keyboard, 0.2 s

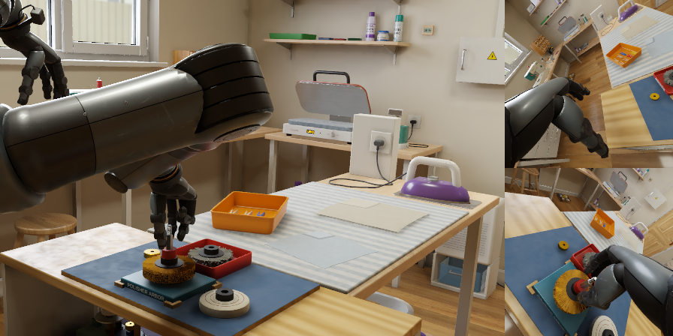R -143 340 1021, 0 100 -1, 31 1 95, 39, tips 17 20 124, 26 74 124, 6 76 124, -13 41 62. L -419 98 1145, 0 100 0, -30 0 -95, 96, tips 17 13 122, 29 -106 123, 6 -107 125, -18 -107 121. Camera 1291, 1 19 98, 100 -4 0

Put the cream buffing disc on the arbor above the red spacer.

R> d3 r30 s3 ring 0 0 2
